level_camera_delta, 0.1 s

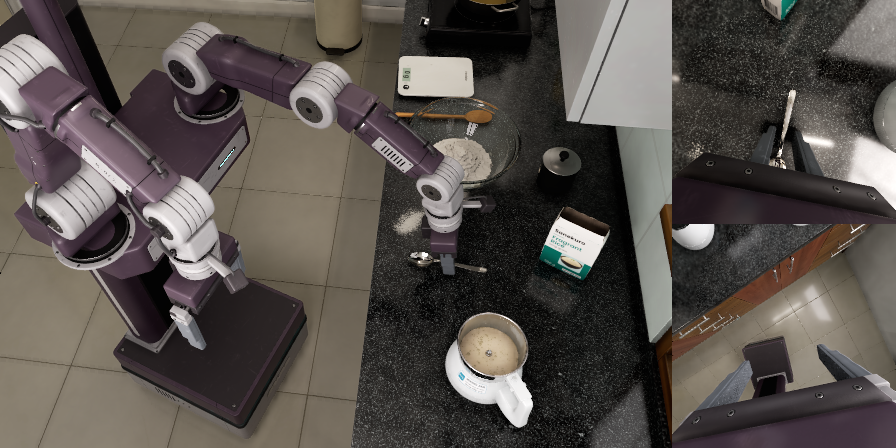R -216 880 463, 0 100 0, -45 0 -90, 110. L 195 1115 689, 17 99 -3, -18 0 -98, 29. Camera 1135, -3 82 58, 100 4 0

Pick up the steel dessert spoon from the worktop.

R500500500500500500500 L500504500500500500500
